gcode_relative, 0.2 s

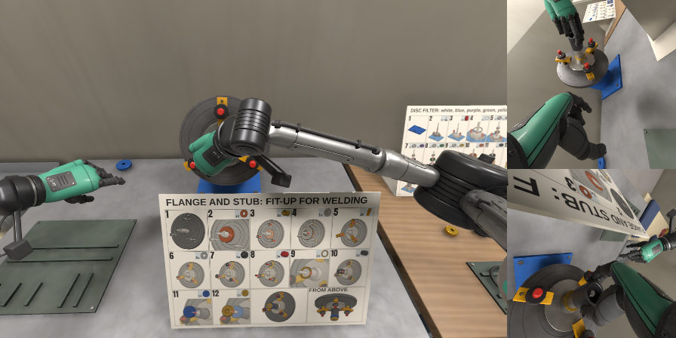R 515 -31 251, 89 -17 -42, -12 80 -58, 40, tips 15 20 124, 24 74 125, 5 75 126, -10 43 56, -22 41 51. L 539 263 162, 59 -3 -80, -29 93 -25, 44, tips 15 -6 125, 15 -88 126, 6 -43 75, -10 -41 66, -21 -39 60. Base. Head -12 40. Camera 95 -18 566, 73 -16 -66, -21 -98 1

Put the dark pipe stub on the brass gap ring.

T1 G91 G1 X1.5 Y-0.8 Z-1.5 A0.1 B-0.5 C0.5 S24.8
T2 G91 G1 X0.0 Y0.0 Z0.0 A0.0 B0.0 C0.0 S44.2
